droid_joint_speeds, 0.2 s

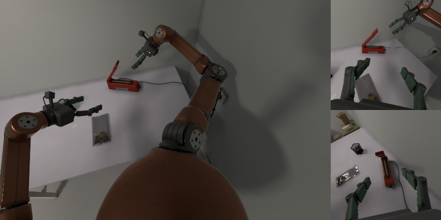R joints -37 72 52 76 -72 67 -47, 393 -775 273, 68 6 -73, 9 -100 0, 105. L joints 83 2 -50 56 -79 61 -48, 496 -385 317, -20 -79 -58, -97 25 0, 105. Torso joints 368. Camera 55 -68 904, 11 -51 -85, -98 -20 0

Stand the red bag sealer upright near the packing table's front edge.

[-0.03, -0.04, 0.06, 0.04, 0.02, -0.01, -0.02, 0.24, 0.06, 0.06, -0.08, 0.07, 0.08, -0.06, 0.06, 0.24, -0.087]
